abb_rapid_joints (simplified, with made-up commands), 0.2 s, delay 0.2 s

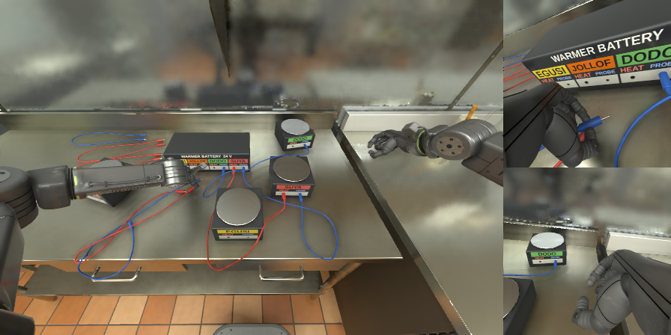R joints 94 81 -95 104 81 -40 58, 561 -357 210, 21 51 -84, 94 -34 3, 8, tips 15 24 90, 15 54 92, 6 36 62, -8 34 55, -18 33 50. L joints 86 47 -112 100 40 -57 116, 583 213 32, 12 -27 -96, -83 -55 5, 2, tips 14 -27 90, 16 -46 91, 5 -37 55, -8 -34 50, -18 -33 45. Torso joints 793. Base. Head 0 45. Camera 135 -1 565, 71 0 -71, 0 -100 0
T_ROB_R: MoveAbsJ [93.6,81.0,-94.5,104.0,81.1,-40.1,58.1], v10, fine, tool0;
T_ROB_R: g_MoveTo 8.4;
T_ROB_R: Set_thumb [14.7,24.3,90.1];
T_ROB_R: Set_index [14.5,54.3,91.5];
T_ROB_R: Set_middle [5.7,36.2,62.4];
T_ROB_R: Set_ring [-8.4,33.8,55.3];
T_ROB_R: Set_little [-17.5,33.0,50.1];
T_ROB_L: MoveAbsJ [85.7,47.3,-111.7,100.3,40.3,-57.1,115.6], v10, fine, tool0;
T_ROB_L: g_MoveTo 2.0;
T_ROB_L: Set_thumb [14.1,-27.0,90.1];
T_ROB_L: Set_index [15.6,-46.3,91.4];
T_ROB_L: Set_middle [5.2,-36.7,54.6];
T_ROB_L: Set_ring [-8.1,-34.5,49.5];
T_ROB_L: Set_little [-17.7,-32.9,45.5];
Set_torso [792.6];
Set_base [0.0,0.0,0.0];
Set_head [-0.1,44.9];

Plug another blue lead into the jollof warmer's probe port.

T_ROB_R: g_MoveTo 9.0;
T_ROB_R: Set_thumb [14.8,24.2,90.0];
T_ROB_R: Set_index [14.0,54.1,91.4];
T_ROB_R: Set_middle [5.7,36.4,62.1];
T_ROB_R: Set_ring [-8.5,33.8,55.5];
T_ROB_R: Set_little [-18.0,33.1,49.4];
T_ROB_L: MoveAbsJ [87.0,48.0,-111.1,101.3,41.9,-58.1,114.2], v30, fine, tool0;
T_ROB_L: g_MoveTo 0.0;
T_ROB_L: Set_thumb [14.5,-30.5,88.6];
T_ROB_L: Set_index [15.7,-43.0,89.7];
T_ROB_L: Set_middle [5.1,-36.8,54.5];
T_ROB_L: Set_ring [-8.1,-34.6,49.3];
T_ROB_L: Set_little [-17.4,-32.9,45.4];
Set_head [-0.1,45.0];
